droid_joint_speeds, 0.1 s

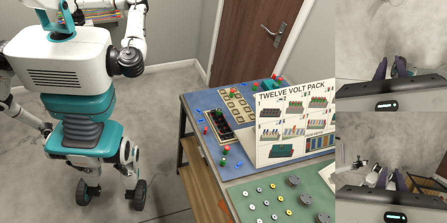R joints 107 0 -95 92 107 -85 65, 369 76 982, 1 0 -100, 42 -91 0, 25. L joints -1 37 -75 57 -159 23 -87, 110 330 369, 0 0 -100, 57 -82 0, 30. Torso joints 348. Base. Camera -633 -433 1672, 67 5 -74, 8 -100 0

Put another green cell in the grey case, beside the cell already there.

[-0.01, -0.02, 0.00, -0.03, 0.00, 0.00, -0.02, 0.80, 0.01, -0.01, -0.02, -0.02, 0.03, -0.01, -0.02, 0.77, 0.000, 0.205, -0.002, -0.38]
